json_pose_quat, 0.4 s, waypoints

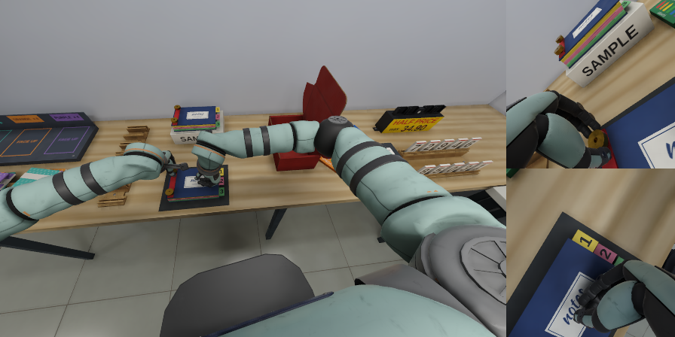R 461 62 51, 33 71 -63, -27 -56 -78, 4, tips 13 31 105, 18 48 105, 4 46 105. L 516 147 53, 0 0 -100, -100 -8 0, 22, tips 13 -22 104, 18 -56 105, 4 -57 105. Base. Camera 136 -21 545, 54 -17 -82, -25 -97 3
{"right": {"position": [0.461, 0.062, 0.051], "rotation": [0.423, -0.879, 0.199, -0.091], "gripper": 0.004, "thumb": [0.013, 0.031, 0.105], "index": [0.018, 0.048, 0.105], "middle": [0.004, 0.046, 0.105]}, "left": {"position": [0.516, 0.147, 0.053], "rotation": [0.003, 0.735, -0.678, 0.001], "gripper": 0.022, "thumb": [0.013, -0.022, 0.104], "index": [0.018, -0.056, 0.105], "middle": [0.004, -0.057, 0.105]}, "base": [0.000, 0.000, 0.000]}

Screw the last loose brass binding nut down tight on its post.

{"right": {"position": [0.464, 0.063, 0.042], "rotation": [0.426, -0.878, 0.197, -0.095], "gripper": 0.015, "thumb": [0.013, 0.031, 0.104], "index": [0.018, 0.049, 0.105], "middle": [0.004, 0.071, 0.110]}, "left": {"position": [0.516, 0.147, 0.051], "rotation": [0.002, 0.553, -0.833, -0.005], "gripper": 0.004, "thumb": [0.014, -0.035, 0.101], "index": [0.017, -0.046, 0.103], "middle": [0.004, -0.053, 0.104]}}
